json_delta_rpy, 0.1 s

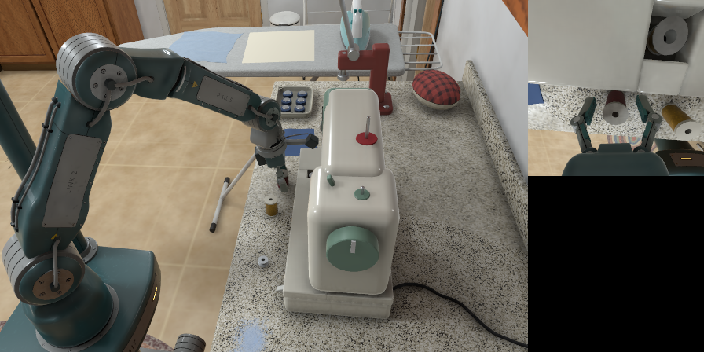R 399 375 23, 20 4 -98, 16 -99 0, 56. Camera 543 -401 736, -18 73 -66, 98 17 -8

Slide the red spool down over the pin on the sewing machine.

{"arm": {"position": {"x": -0.1, "y": 0.7, "z": 0.3}, "grip": 0.22}}
